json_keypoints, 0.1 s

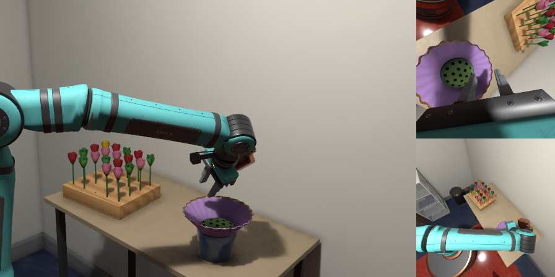R 532 -358 206, 31 43 -85, 44 73 53, 40. Base. Camera -539 -761 735, 88 34 -32, 38 -92 6
{"arm": {"points": [495.1, -409.1, 308.4, 519.2, -379.9, 190.7, 545.8, -336.3, 222.2]}, "base": [0.0, 0.0, 0.000]}

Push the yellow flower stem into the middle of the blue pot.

{"arm": {"points": [528.7, -333.7, 323.5, 550.8, -313.2, 203.5, 579.3, -268.3, 231.5]}, "base": [-0.1, 0.1, 0.000]}
